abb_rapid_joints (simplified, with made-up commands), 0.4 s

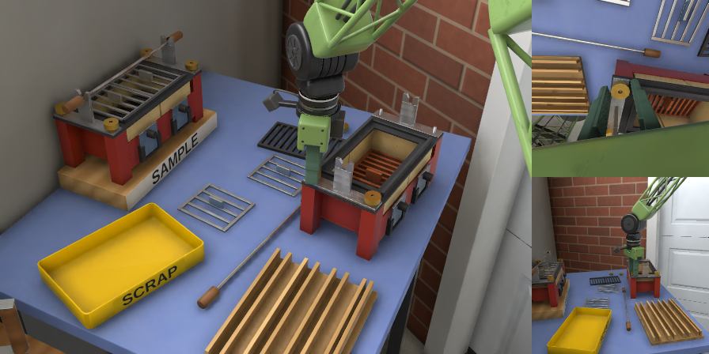R joints -1 38 99 0 43 123, 867 19 126, 0 0 -100, 85 -52 0, 33. Torso joints 560. Base. Camera 65 416 797, 74 -29 -60, -35 -94 1
MoveAbsJ [-1.3,38.1,99.4,0.0,42.5,122.9], v10, fine, tool0;
g_MoveTo 33.4;
Set_torso [560.1];
Set_base [0.0,0.0,0.0];

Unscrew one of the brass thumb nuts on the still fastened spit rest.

MoveAbsJ [-1.3,38.0,99.4,0.0,42.5,160.5], v10, fine, tool0;
Set_base [-0.1,0.0,0.0];
